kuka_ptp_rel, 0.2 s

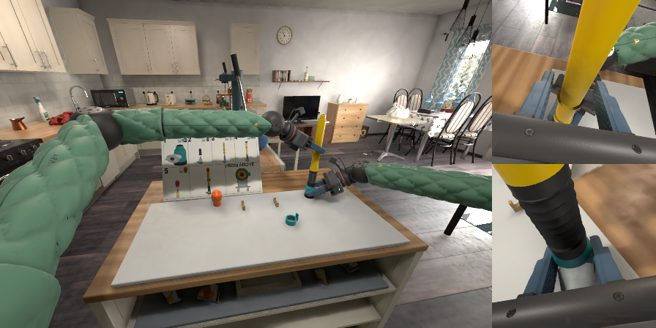R joints 96 42 -107 88 -25 47 -79, 866 -72 40, -5 86 -50, 100 6 0, 39. L joints 107 34 -100 99 -70 25 -8, 867 -78 228, 36 -81 -46, -92 -40 0, 48. Torso joints 552. Camera 154 21 465, 88 22 -41, 24 -97 0

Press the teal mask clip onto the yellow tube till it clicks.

R: GRIP(0.4)
L: PTP_REL {A1 0.67, A2 2.50, A3 0.97, A4 1.84, A5 0.75, A6 1.47, A7 -0.47}
